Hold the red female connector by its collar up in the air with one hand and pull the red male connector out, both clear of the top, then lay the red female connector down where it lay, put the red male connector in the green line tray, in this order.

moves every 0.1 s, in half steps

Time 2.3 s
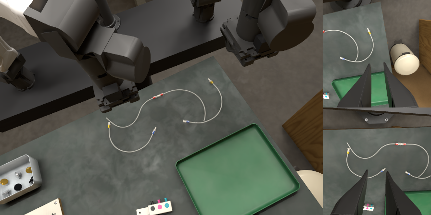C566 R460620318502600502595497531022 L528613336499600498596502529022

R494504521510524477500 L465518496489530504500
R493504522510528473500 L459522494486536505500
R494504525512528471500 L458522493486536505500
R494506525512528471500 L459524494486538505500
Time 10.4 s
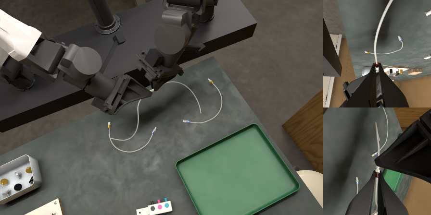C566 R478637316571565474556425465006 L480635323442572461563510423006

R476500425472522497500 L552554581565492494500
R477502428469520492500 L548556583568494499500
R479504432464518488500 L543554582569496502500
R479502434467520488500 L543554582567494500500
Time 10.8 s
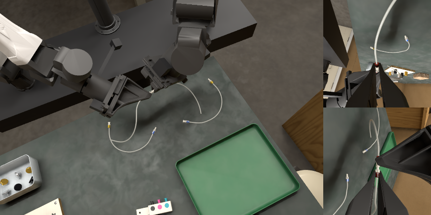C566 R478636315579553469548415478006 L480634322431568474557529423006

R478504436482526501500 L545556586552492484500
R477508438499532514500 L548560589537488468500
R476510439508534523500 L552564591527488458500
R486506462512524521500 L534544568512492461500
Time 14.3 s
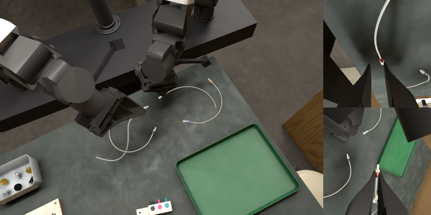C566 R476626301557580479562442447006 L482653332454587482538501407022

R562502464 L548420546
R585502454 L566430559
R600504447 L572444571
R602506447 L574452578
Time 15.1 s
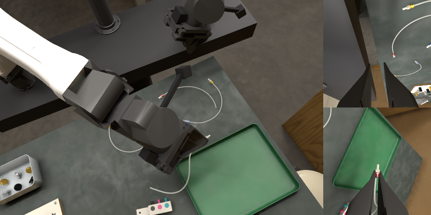C566 R513626281558579480562441447006 L503633353454587482537501407022

R593534462 L503494502
R585556484
R571582506
R556594522500500503500
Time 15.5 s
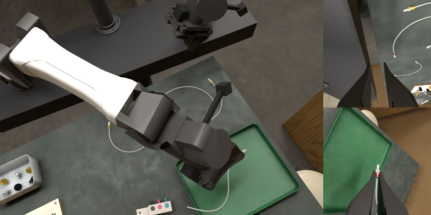C566 R529636277557580480562443447006 L504632354454587482537501407022

R541596526
R532592521
R520586517
R507578510
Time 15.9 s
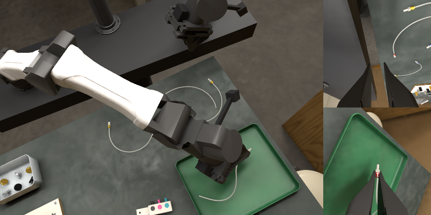C566 R537651281558579480562441447006 L504632354454587482537501407022

R500560507
R501538506
R502518501
hold
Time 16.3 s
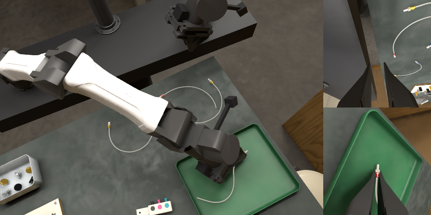C566 R537658281557580480562442447006 L504632354454587482537501407022

hold
R498516503500500503513
R498516503
hold
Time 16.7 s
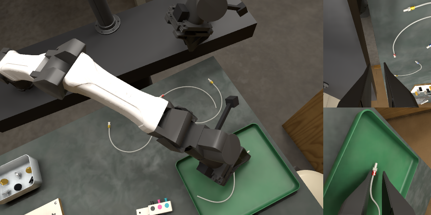C566 R538657281558579479561441447019 L504632354454587482537501407022

hold
R491520506
R486498509
R480468513
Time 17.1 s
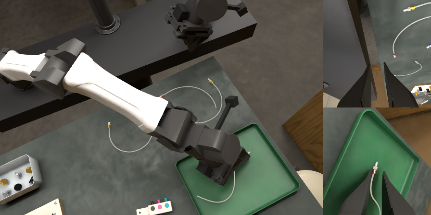C566 R537656281558579479562441447019 L504632354454587482537501407022

R462434511
R450404513502498501500
R434394511
R428404506
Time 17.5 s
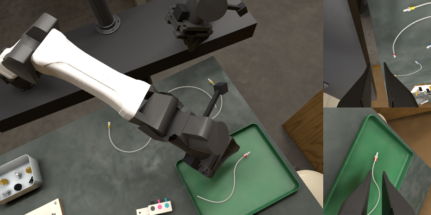C566 R528642283557580481563443447019 L504632354454587482537501407022

R433430502
R450456503 L498496499499500502500
R472478501
R486490502
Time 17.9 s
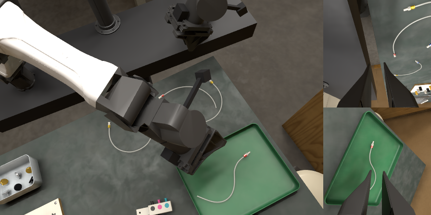C566 R518631283557580481563443447019 L504632354453586482537501407022

hold
hold
R496496502500500500500
hold
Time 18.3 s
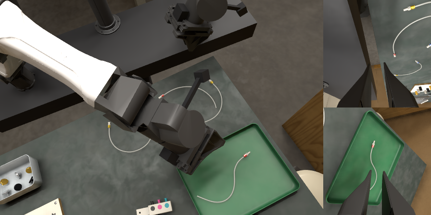C566 R518631284556580481563443447019 L504632354453587482537501407022

R497494498
hold
hold
hold
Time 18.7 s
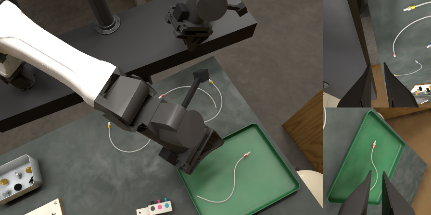C566 R518632284556581481563444447019 L504632354453587482537501407022

hold
hold
hold
hold
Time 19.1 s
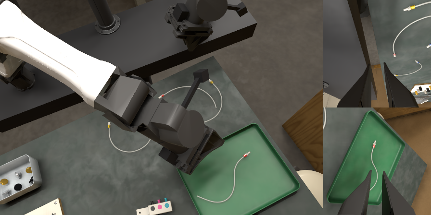C566 R518632284556581481563444447019 L504632353453587482537501407022

done
